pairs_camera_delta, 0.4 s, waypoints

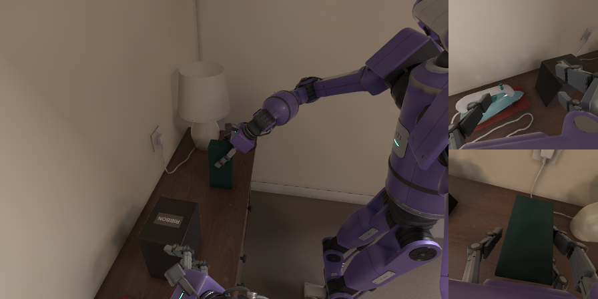R -12 29 1068, -63 54 56, 18 -60 78, 89. L -140 287 535, -69 14 71, 45 -69 57, 128. Camera 832, -1 -80 -61

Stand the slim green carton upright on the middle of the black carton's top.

R: position x=-1 y=+0 z=+0 rotation rx=-0.1 ry=+0.0 rz=-0.1 grip=-38 | L: position x=+0 y=+0 z=+0 grip=+1
